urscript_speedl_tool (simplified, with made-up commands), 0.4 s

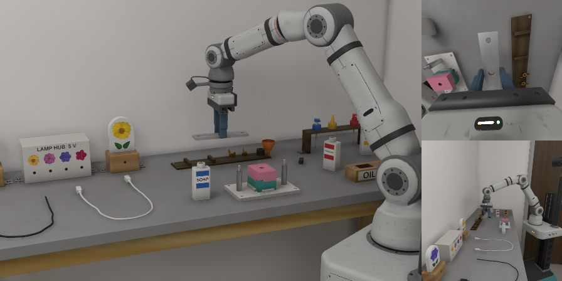R 26 486 1809, 0 100 1, -30 -1 95, 35. Base. Camera 613, 0 27 96, 100 1 0

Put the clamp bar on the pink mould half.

speedl(in_tool([-0.074, -0.205, -0.011, 0.03, 0.00, -0.08]), a=5)
rq_move(255)
set_base([0.000, 0.000, 0.000])
